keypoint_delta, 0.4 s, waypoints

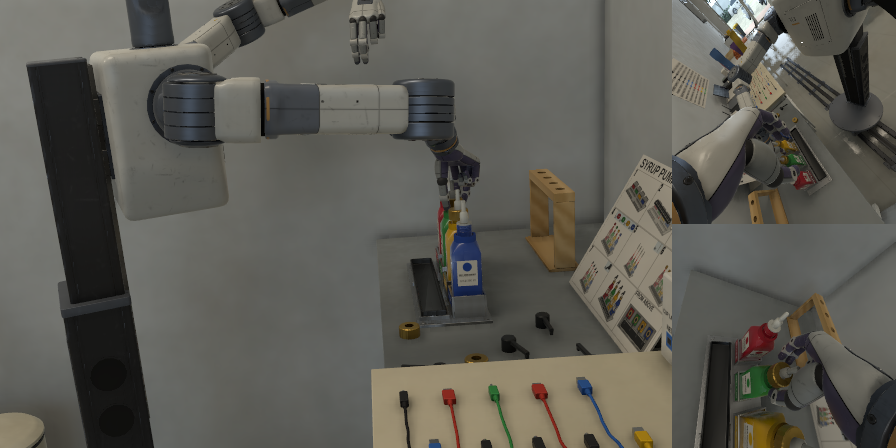R 216 400 1607, 0 100 -1, 57 1 82, 47, tips 15 16 125, 24 78 125, 6 78 125, -10 41 64, -22 39 58. L 51 93 1745, 0 100 0, 15 0 99, 50, tips 15 -14 124, 24 -79 125, 6 -79 125, -10 -40 66, -22 -39 59. Base. Camera 587, -2 26 97, 100 9 0

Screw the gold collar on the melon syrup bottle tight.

R502499500536500495461499510t500500500i500500500m500500500r500499502l501500502 L500501501500499503499499495t500500500i500500500m500499500r500500500l500500500 B500500500
